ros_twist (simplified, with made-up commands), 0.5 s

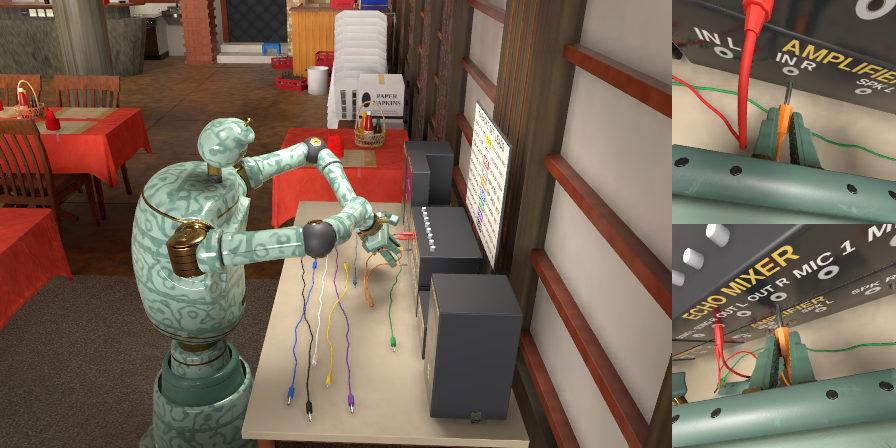R 620 136 158, 60 33 -73, 1 -91 -41, 13. L 616 214 63, 61 -7 -79, 0 -100 9, 13. Base. Camera 518 -1492 1013, -5 90 -43, 100 5 0

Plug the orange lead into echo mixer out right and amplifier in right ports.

right_twist: {linear: {x: 0.018, y: -0.006, z: -0.002}, angular: {x: 0.00, y: 0.01, z: 0.03}}
right_gripper: {position: 0.000}
left_twist: {linear: {x: 0.019, y: 0.003, z: 0.003}, angular: {x: -0.01, y: 0.03, z: 0.02}}
left_gripper: {position: 0.000}
cmd_vel: {linear: {x: 0.000, y: 0.000}, angular: {z: 0.000}}
